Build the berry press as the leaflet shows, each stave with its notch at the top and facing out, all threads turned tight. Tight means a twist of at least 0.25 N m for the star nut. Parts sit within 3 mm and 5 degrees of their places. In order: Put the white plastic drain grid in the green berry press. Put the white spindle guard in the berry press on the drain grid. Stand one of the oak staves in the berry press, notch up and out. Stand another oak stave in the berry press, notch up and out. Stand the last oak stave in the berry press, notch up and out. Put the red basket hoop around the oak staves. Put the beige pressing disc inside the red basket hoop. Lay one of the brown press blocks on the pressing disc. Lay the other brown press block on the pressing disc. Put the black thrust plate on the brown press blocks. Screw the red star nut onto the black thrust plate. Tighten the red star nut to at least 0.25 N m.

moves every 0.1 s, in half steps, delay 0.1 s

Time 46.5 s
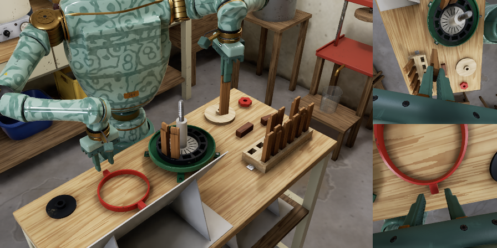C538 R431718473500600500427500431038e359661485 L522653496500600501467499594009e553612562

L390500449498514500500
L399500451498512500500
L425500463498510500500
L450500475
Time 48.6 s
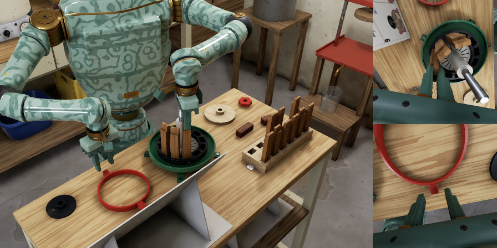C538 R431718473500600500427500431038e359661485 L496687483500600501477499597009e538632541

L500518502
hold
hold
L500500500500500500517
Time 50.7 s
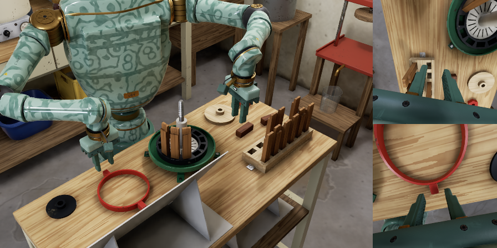C538 R431718474500600500427500431038e359661485 L539683489499600500449499586030e556631559

L619514515500478498500
L598516514500480500500
L573522511500484498500
L538532505500488498500
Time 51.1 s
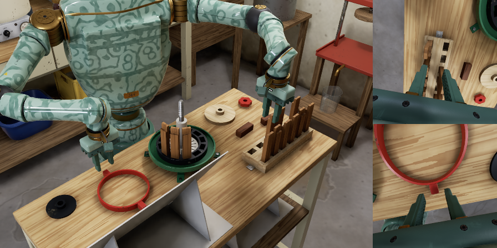C538 R431718474500600500427500431038e359661485 L564686492499600500436499577030e559634564

L513542501500492498500
L500546500
L498542500
L498524500
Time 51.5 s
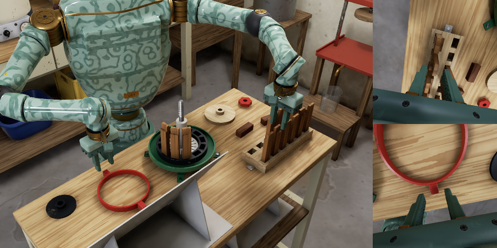C538 R431718473500600500427500431038e359661485 L569694493500600500432500573030e559638564

L500508500500500500470
hold
hold
hold
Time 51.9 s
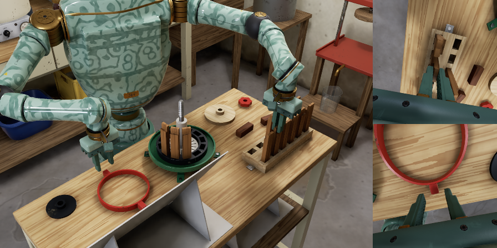C538 R431718473500600500427500431038e359661485 L569698492500600500432500573009e559640564

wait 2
L498480500
L498460500
L498446500
L491440504
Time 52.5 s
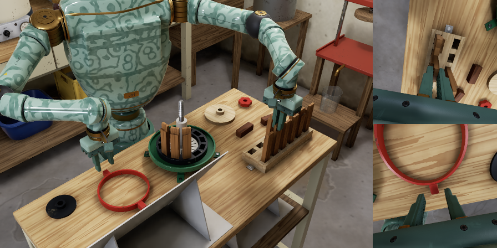C538 R431718473500600500427500431038e359661485 L569694492500600500432500573009e559638564

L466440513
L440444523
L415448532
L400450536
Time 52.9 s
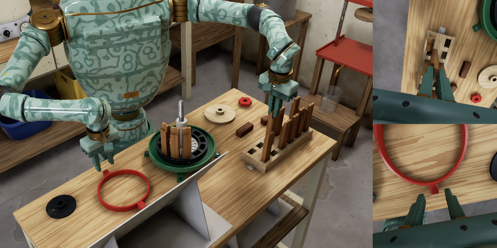C538 R431718473500600500427500431038e359661485 L562682495500600500432500573009e560632567

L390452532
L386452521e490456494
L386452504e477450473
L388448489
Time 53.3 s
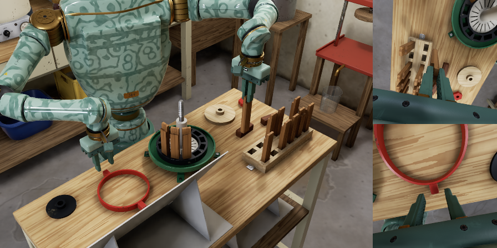C538 R431718474500600500427500431038e359662485 L541672500500600500432500573009e561624570

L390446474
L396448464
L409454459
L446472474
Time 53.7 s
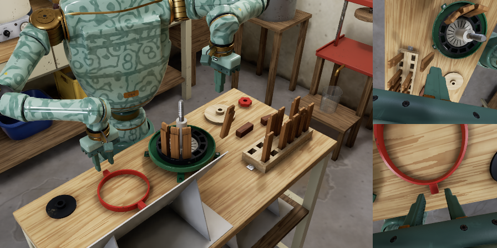C538 R431718474500600500427500431038e359661485 L518661496500600501432500573000e552614559

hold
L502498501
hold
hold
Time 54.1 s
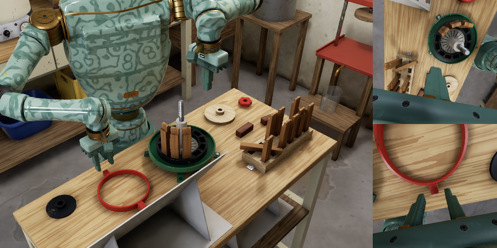C538 R431718474500600500427500431038e359661485 L512657492500600501432499573000e547611555

hold
L500498502500500500526
hold
hold
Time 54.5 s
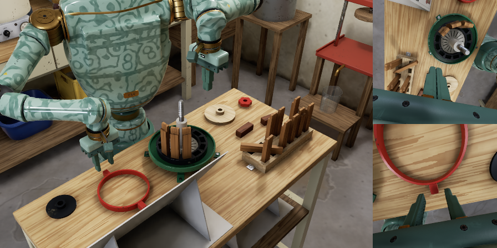C538 R431718473500600500427500431038e359661485 L512657492500600501432499573015e547611555

L498500500
L498498500
L500484502
L500464502
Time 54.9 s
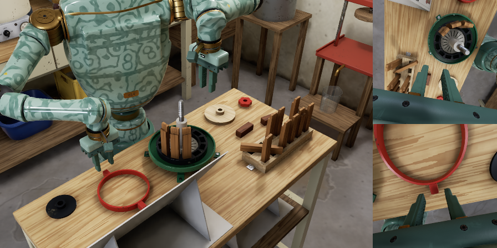C538 R431718473500600500427500431038e359661485 L512657492500600501432499573026e547611555

L506460499
L516468496502500500500
L542496487506500499500
L573524478508500498500
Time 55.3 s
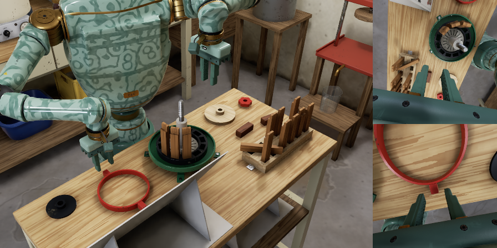C538 R431718474500600500427500431038e359661485 L513651492500600501432499573026e545607555

L594550472508502498500
L604560470507502496504
L606566469507500496500
L605570467507500496500
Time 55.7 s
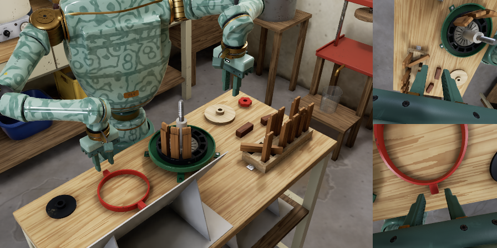C538 R431718473500600500427500431038e359661485 L531659486501600507432495573030e546614552

L603572468505500497500
L599572469505500495500
L579564476505500495500
L552556485
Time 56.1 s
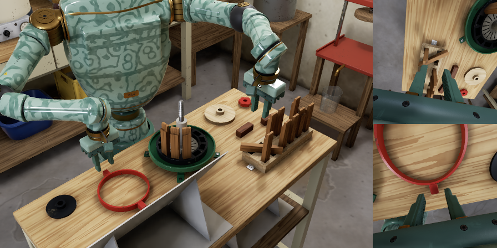C538 R431718473500600500427500432038e359661485 L553673479502599512432492573030e541626544

L527548491501500496500
L510542498
L501528498
hold
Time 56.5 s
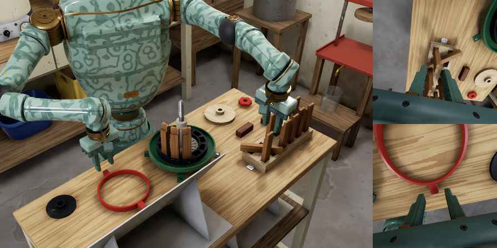C538 R431718473500600500427500431038e359661485 L560684477504599515432492573030e534632538

L500500500500502500500
hold
L498498500500500500500
hold
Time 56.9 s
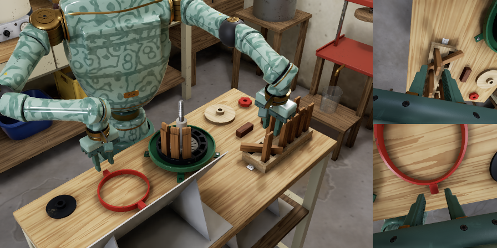C538 R431718473500600500427500431038e359661485 L560686477504599515432492573030e534633538

L500498502
L504502509496500501500
L507508519490500502500
L507516529484498504500
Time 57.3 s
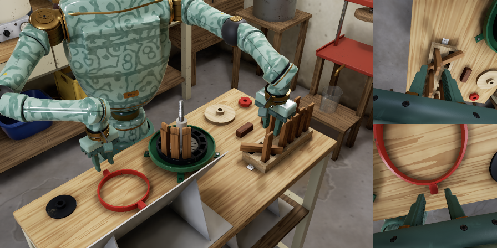C538 R431718473500600500427500431038e359661485 L560686478504599513432493573030e536633539

L506520533481498507500
L504526526483500506500
L501534510489500505500
L499536502
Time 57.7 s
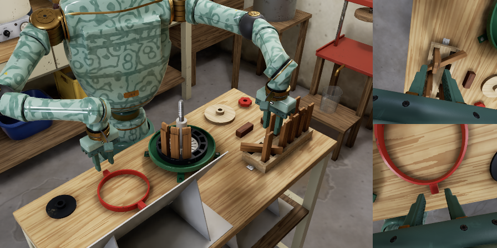C538 R431718474500600500427500431038e359661485 L561691484501600501432500573030e552635554

L498534500
L499522502
hold
hold
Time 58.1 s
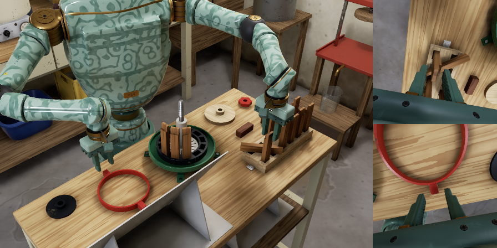C538 R431718473500600500427500431038e359661485 L561697484500600500432500573030e553639555

L500498500500500500470
hold
hold
hold
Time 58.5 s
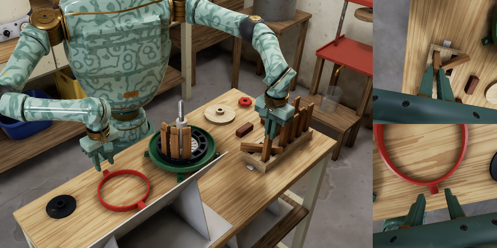C538 R431718473500600500427500431038e359661485 L561697484500600500432500573009e553639555

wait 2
L498480500e500484502
L498460500500502500500
L500448502500512500500
L497450503500526500500
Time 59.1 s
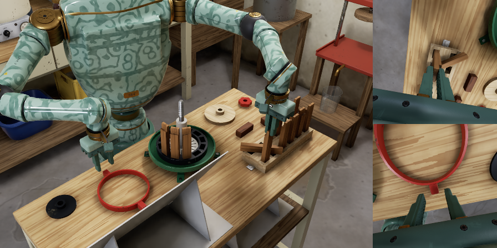C538 R431718473500600500427500431038e359661485 L561692484500600500433500574009e553636555

L482454502500548500500
L466460502500568500500
L453460503500580500500
L448460505500586500500
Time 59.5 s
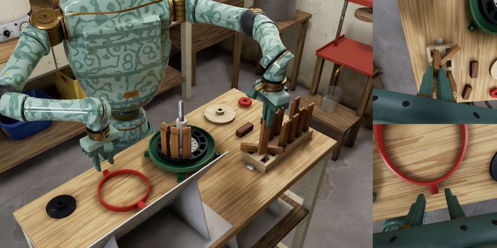C538 R431718473500600500427500431038e359661485 L556683484500600500467500594009e553633556

L443462504500590500500
L441464504500590502500
L439464503500590502500
L439464505500590500500
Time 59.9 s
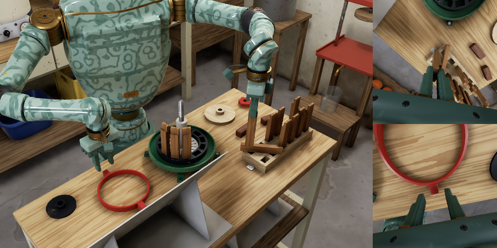C538 R431718473500600500427500431038e359661485 L545675485500600500531500595009e553632556

L437464505500590500500
L437466505500590500500
L437466504500590500500
L439466503502590500500
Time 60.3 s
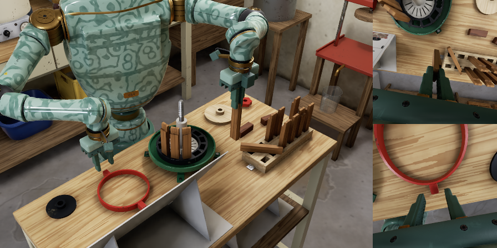C538 R431718473500600500427500431038e359661485 L532668485500600500583500556009e551631553

L437466505502588500500
L437466505500588500500e481486482
L437466505500590502500e479476483
L437464505500590502500e477470481
